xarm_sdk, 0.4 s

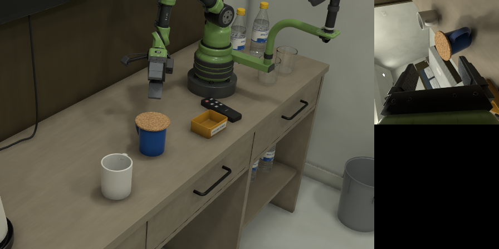R 386 31 925, 75 48 -45, -38 -25 -89, 88. Camera 1606 911 1704, -73 -45 -52, -56 82 8
arm.set_servo_cartesian([385.7, 30.7, 925.4, -116.9, -0.2, -57.0])
arm.set_gripper_position(794)

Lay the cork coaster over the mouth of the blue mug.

arm.set_servo_cartesian([381.0, 28.6, 932.4, -116.9, -0.2, -57.0])
arm.set_gripper_position(850)
